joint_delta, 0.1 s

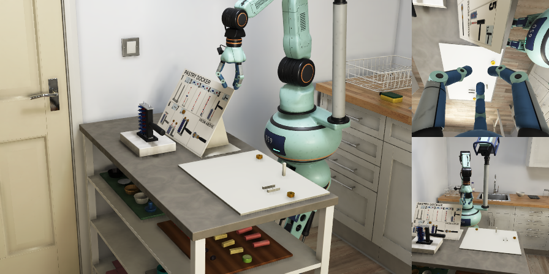R joints -14 -4 116 -2 63 -140, 351 79 1158, 1 -1 -100, -90 43 -1, 33, tips 0 -26 146, 21 12 146, -20 12 146. Torso joints 308. Base. Camera 1498 1942 1717, -46 -82 -33, -88 48 1

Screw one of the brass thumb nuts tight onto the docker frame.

R442476521499507379502t500500500i502501501m498501501
